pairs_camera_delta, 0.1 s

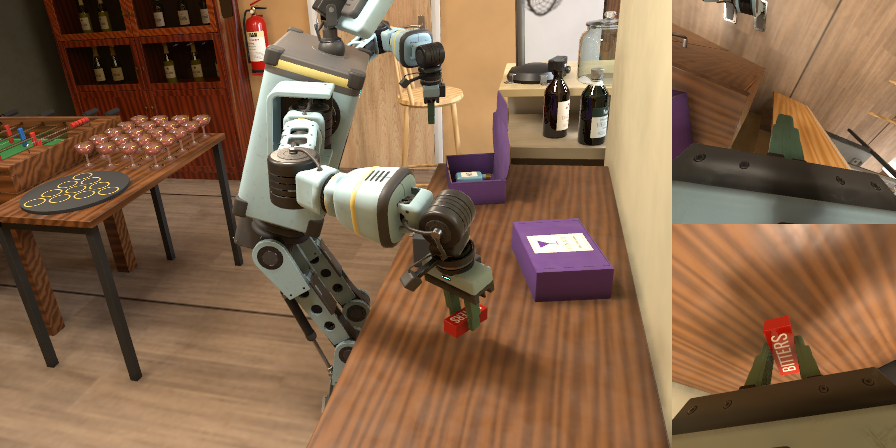R 222 161 1029, 24 81 53, -62 -29 73, 30. L 307 -336 1924, 10 86 49, 8 -50 86, 0. Base. Camera 675, -10 -90 -43

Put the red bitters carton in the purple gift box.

R: position x=+7 y=-34 z=+44 rotation rx=+0.3 ry=+3.0 rz=+1.5 grip=-1 | L: position x=+0 y=+0 z=+0 | base forward=+0 left=+0 turn_left=+0.0
